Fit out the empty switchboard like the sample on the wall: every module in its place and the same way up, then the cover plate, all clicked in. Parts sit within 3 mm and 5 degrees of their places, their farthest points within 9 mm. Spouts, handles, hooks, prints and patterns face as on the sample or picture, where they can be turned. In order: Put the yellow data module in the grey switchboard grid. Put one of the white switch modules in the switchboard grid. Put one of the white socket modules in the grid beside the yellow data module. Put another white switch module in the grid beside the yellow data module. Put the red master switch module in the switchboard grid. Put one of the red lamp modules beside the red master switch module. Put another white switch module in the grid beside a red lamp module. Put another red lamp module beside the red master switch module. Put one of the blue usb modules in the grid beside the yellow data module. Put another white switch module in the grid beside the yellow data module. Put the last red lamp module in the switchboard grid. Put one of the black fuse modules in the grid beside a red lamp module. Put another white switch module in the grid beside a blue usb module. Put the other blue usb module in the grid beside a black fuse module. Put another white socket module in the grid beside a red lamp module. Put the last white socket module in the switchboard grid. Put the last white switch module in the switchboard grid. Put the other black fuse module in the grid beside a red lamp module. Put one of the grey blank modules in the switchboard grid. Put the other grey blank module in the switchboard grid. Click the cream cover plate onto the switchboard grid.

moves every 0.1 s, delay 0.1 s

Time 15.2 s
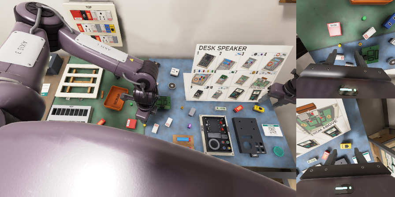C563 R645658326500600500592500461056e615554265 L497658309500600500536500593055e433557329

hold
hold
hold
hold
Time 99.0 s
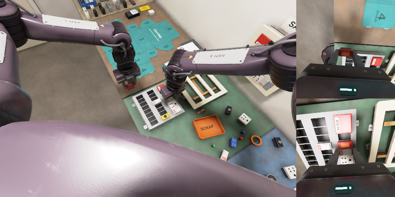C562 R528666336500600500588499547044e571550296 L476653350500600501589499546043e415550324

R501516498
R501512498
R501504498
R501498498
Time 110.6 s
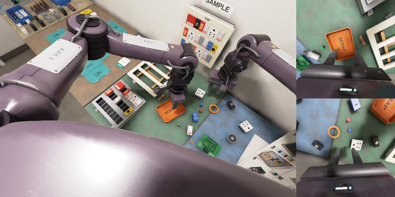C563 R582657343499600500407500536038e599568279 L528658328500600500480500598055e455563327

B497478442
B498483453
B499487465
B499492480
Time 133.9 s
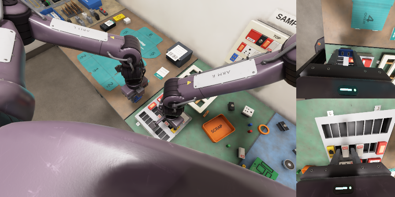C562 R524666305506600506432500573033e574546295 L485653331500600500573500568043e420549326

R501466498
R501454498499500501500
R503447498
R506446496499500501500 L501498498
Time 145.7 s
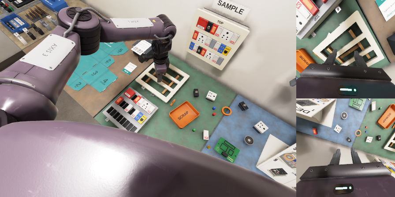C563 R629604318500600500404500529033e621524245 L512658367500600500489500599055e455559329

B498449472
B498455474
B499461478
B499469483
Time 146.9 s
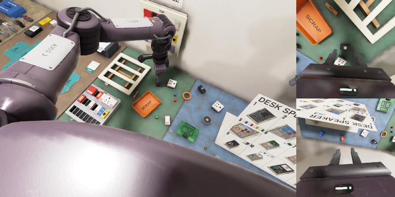C563 R629604319500600500404500529033e622524245 L512658367500600500489500599055e456560329

R487509508501498500500 L500513498
R475516515501497500500 L498514499
R467523521501495499500 L498512499
R463527524501495499500 L498507499
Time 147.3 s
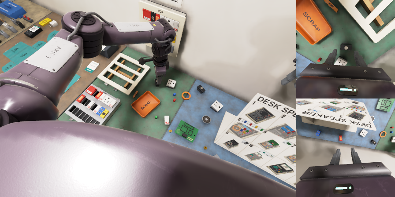C562 R625607321500600501404500527033e620525249 L512662367500600500489500599055e456562329

R463528525502495500500
R463528524502494500500e486511530
R464528523502494500500e483510531
R464529524503494500500e482512530
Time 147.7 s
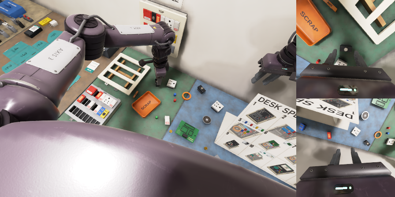C563 R608621333500600502402500518033e616529261 L513664367500600500489500599055e457563328

R463530524503493500500
R465531523504492501500
R468534521505492501500
R474539518506490503500
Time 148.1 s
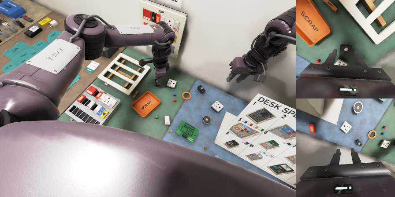C563 R593635344499600506400499507033e608536272 L513664367500600500489500599055e457563328

R481542514508487504500
R495538507510486506500e503522499
R509530499510486508500
R524517488508488508500
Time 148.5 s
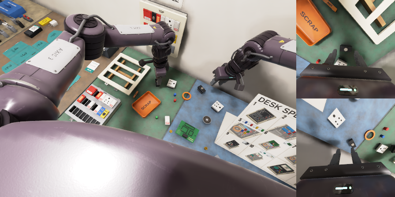C563 R585651351493599514401494491033e606546276 L513664366500600500489500599055e458563328

R534506478507490507500e526511469
R538500473505493506500
R540499470503496504500
R541498472502499503500
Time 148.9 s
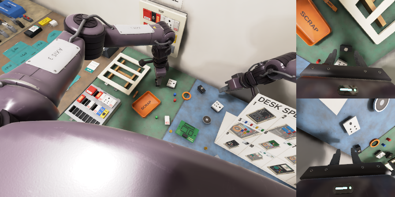C563 R598658343478595523405484473033e617550263 L512664366500600500489500599055e457563328

R541499473501502502500
R542499474500504500500
R542500475499506499500
R541502478498509497500
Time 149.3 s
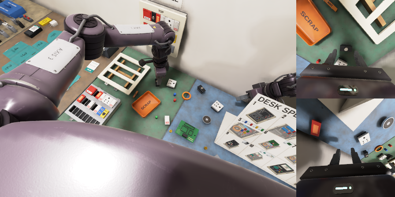C563 R617658332475593526405482474033e623549250 L512664367500600500489500599055e457563328

R537506480496511496500
R529511486495513495500
R521515490494515494500
R512513494492515495500
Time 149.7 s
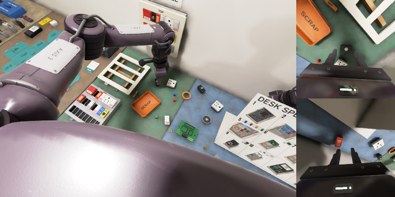C562 R633661324484596524401486491033e625551246 L512664367500600500489500599055e457563329

R506509496492514495500
R501504497491513495500
R500500497491512496500
R500497498491511498500
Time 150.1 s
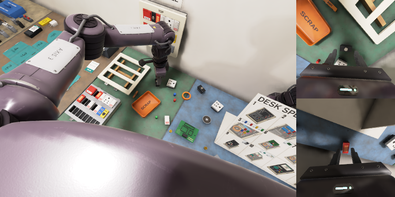C563 R637666322496599514401494513033e622553252 L512664367500600500489500599055e457563328

R499496498491509498500
R498496498493506499500
R499497498496504500500
R499498498498502500500
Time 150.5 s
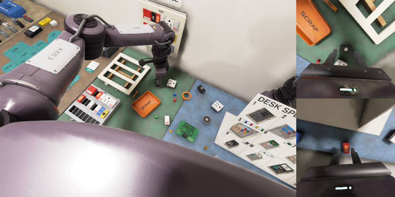C563 R638665321500600502404499527033e619554259 L512664367500600500489500599055e457563328

L499499498
hold
hold
R497506500 L497508499
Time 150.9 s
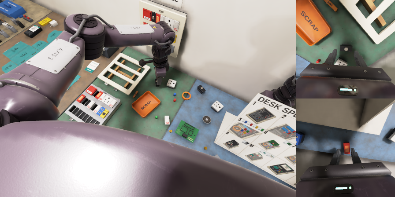C562 R638664321499600500404499529033e618554260 L512664367500600500489500599055e457563328

R495514501500500499500 L496516499
R496516501 L496518499500501500500
R498513500 L498514500
R498507499 L498507499
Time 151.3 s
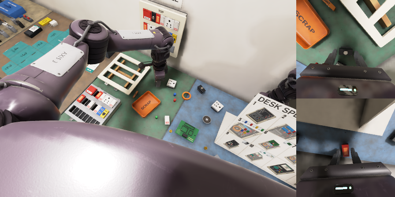C563 R637670322500600500404500529033e616557262 L512670367500600500490500599055e459566327

hold
hold
hold
hold
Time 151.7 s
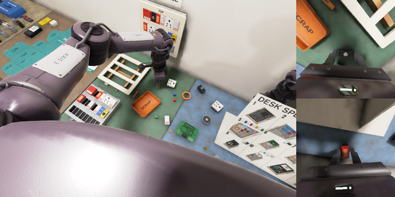C562 R637672322500600500404500529033e616559263 L512672367500600500490500599055e459567327

hold
R499499499500499500467 L499500498500500499460
L499499498500500499460
L498499499500500500460
hold
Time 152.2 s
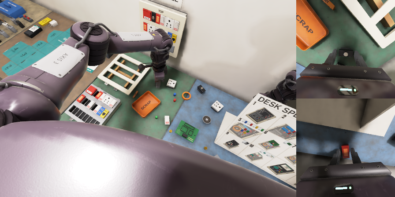C563 R637672322500600500404500528033e615559263 L512672367500600500490500599055e458567327

hold
L498499498501500500460
L498499498501500500490
L499499499500500500490
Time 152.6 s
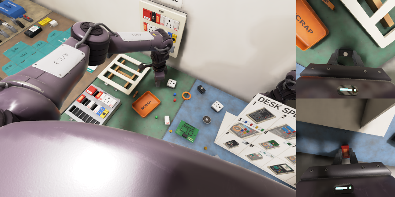C563 R637672322500600500404500528021e615559263 L512672367500600500490500599043e459567327

L499499499500500500490
hold
hold
hold
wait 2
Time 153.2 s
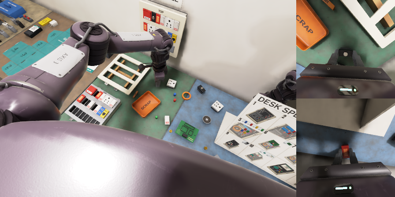C563 R637672322500600500404500528021e616559263 L512672367500600500490500599043e459567327

hold
hold
L498499499
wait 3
R499491498 L498491499
R499482498 L497480498
R498477499501499500500 L494466494500502500500
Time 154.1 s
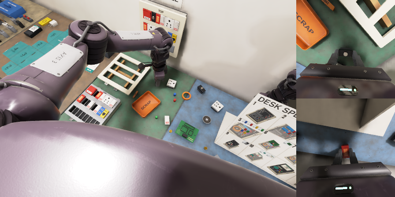C563 R637671322500600500404500528021e616558262 L511670367500600501490499599043e458566327

R498477499502498500500 L488457487499504500500e476475507
R498486500505495501500 L478460477499507500500
R498496500508492501500 L469471468500510500500
R498500501509490502500 L463485463500512500500
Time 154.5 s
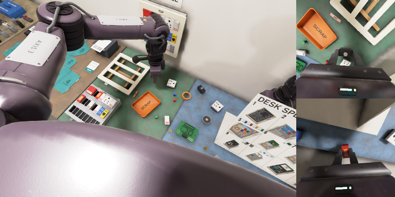C563 R637663322499600506403498523021e620553257 L505653360500600501498499600043e445557330

R498499502509489503500e504498489 L461495461499513500500
R497498502510488503500 L463501463499513500500
R496495501510487504500 L468503467499512500500
R493492500509486505500 L477505476499509500500
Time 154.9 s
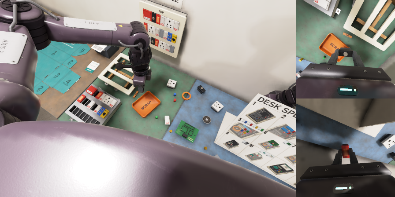C562 R637663324494598517401492507021e623552250 L491651346500600501515499599043e425554327

R490488501508485505500 L487505486500507500500
R484483504507485506500 L494504494500512500500
R479480507506485506500 L497502498500520500500e504495502
R470481511505484505500 L499500500500528500500
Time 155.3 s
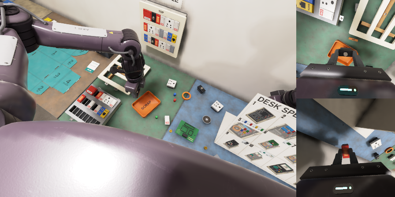C562 R632658325481594527403485483021e626551245 L484653339500600500531500595043e418555325

R460486514503485504500e495494514 L499499500500533500500
R454492518501488502500e493496523 L498499499500534500500
R451497520500490501500e490501526 L498499499500534500500
R450499522499493499500e488502530 L499500499500527500500
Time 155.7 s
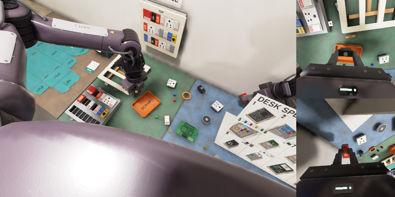C562 R614652332469592525410480460021e624548248 L484653339500600500575500566043e419551326

R451499524498495498500e484500535 L500499500501518500500
R453499526497496497500 L499499499500510500500
R454499526496498496500
R454499523495501494500
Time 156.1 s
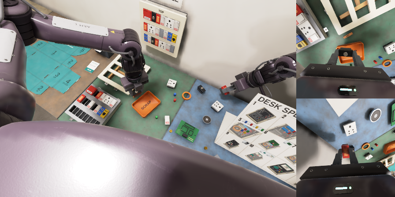C562 R593652343470594519413481454021e618548262 L484653339500600500589500546043e420550326

R455500517494502492500
R453500501494504491500
R453499485494505490500e479495522
R455499473494503491500
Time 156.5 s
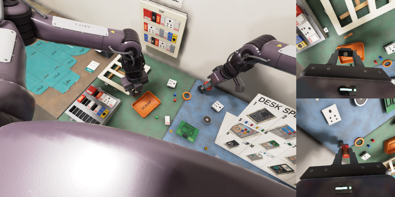C563 R573653347482598511409488460021e607549275 L485653338500600500589500546043e420550325

R457499467495502492500
R458500465496500494500
R458500465496498495500
R458500465497497496500e483501513
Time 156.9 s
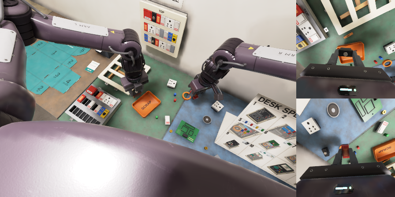C562 R554653334494600505408496462021e601548281 L485653339500600500589500546043e420550326

R458499466498497497500e481499514
R460499468498496497500
R465499471498496498500
R475500479498497499500
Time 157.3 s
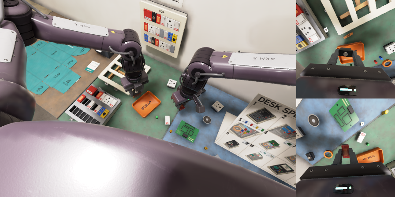C563 R535653320499600501410500457021e594548286 L485653339500600500589500546043e420550326

R485500486499496499500
R493499493500485500500
R499499497500472500500
R501500499500461500500e494487504
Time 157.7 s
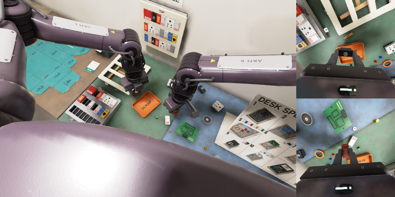C563 R529653315500600500419500442021e589549289 L485653339500600500589500546043e420550326

R501500499500453500500
R500499499500450500500
R500499499500450500500e491485503
R501499499500450500500
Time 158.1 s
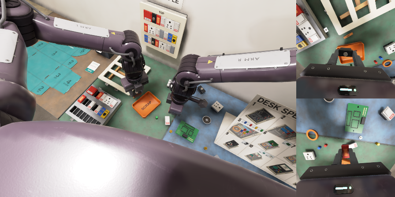C562 R529654315500600500476500403021e586544290 L485654339500600500589500546043e421550326

R501499499500452500500
R501499499500461500500e492488502
R501499498500473500500
R500499499500486500500
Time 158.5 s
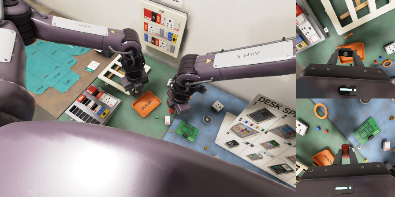C563 R530653315501600500540500408021e582536291 L485653339500600500589500546043e420550326

hold
hold
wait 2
R501499498
R503500498 L502499498
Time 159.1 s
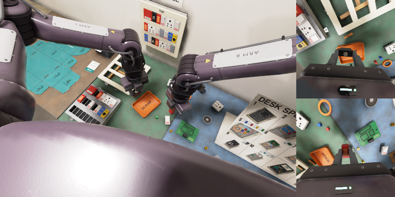C563 R529653315501600500547499412021e581535291 L485653339500600500589500546043e420550326

L503499498
hold
hold
hold
B500503503
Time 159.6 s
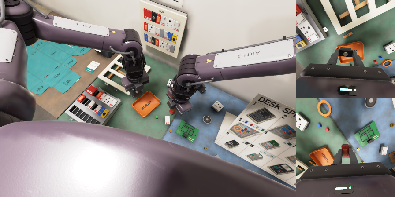C563 R530653315501600500546500411021e582535291 L485653339500600500589500546043e421550326

B499509511
B497519523
B495529535
L494500500 B493539546
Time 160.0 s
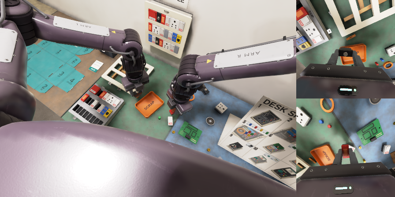C562 R529653315500600500546500411021e578535293 L485653339499600500589501546043e416550326

B492546555
B491551562
B489554566
B489555567
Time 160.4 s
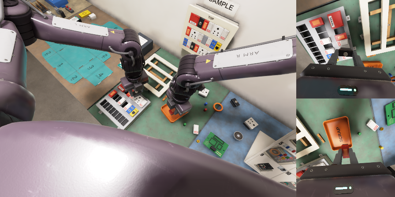C563 R529653315501600500547499411021e576535294 L484653339500600500589500546043e414550324

B489553565
L501499498501500500500 B490550562
B491546557
B493540549
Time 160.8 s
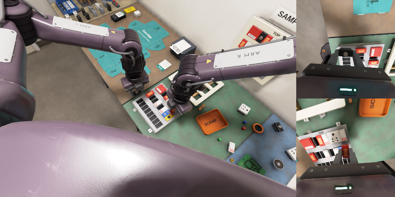C563 R530653315501600500547499411021e583535291 L486653338501600500589499546043e421550325

B495531538
B497521526
L504498498 B498511514
hold
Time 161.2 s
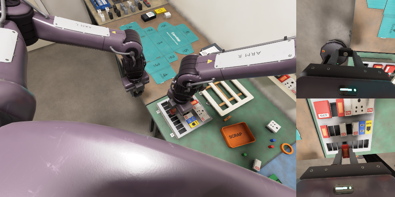C563 R532653315501600500546499411021e585535291 L487653338501600500589499546043e423550326

hold
hold
hold
hold
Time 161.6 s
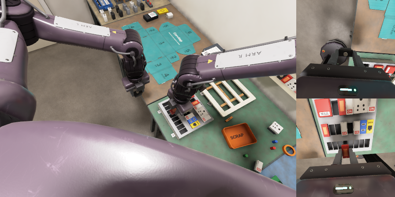C562 R530653315500600500546500411021e581535291 L485653339500600500589500546043e420550326

hold
hold
hold
hold
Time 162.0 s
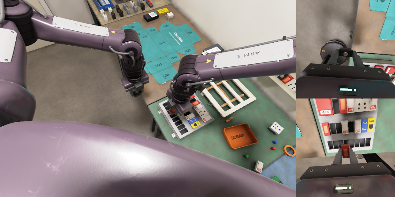C563 R530653315501600500546499411021e582535291 L485653339500600500589500546043e421550326

R502503498
R503507498
R503508498
R503506499501501501500
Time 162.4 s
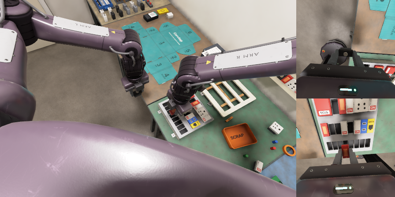C563 R531655315501600500547499411021e582537291 L485653339500600500589500546043e420550326

R502503499
R502501498500500500500
hold
hold
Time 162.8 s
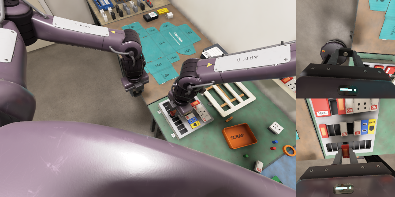C563 R531656315500600500546500411021e583538291 L485653339500600500589500546043e420550326

R499506499
R498512499 L500499499
R499511499
R500508499
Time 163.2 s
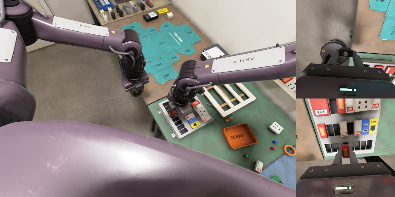C563 R531659315500600500546500411021e582540292 L485653339500600500589500546043e421550326

R500507499
R501506499
R501507499
R500510499e502513500
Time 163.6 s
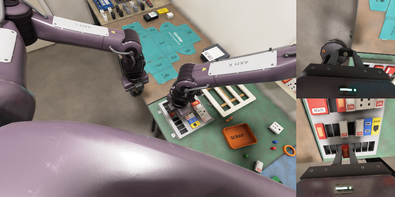C562 R531663315500600500546500411021e581542292 L485653339500600500589500546043e420550326

R499511499e503516500
R500512499
R500512499e502516499
R500512499e504517498
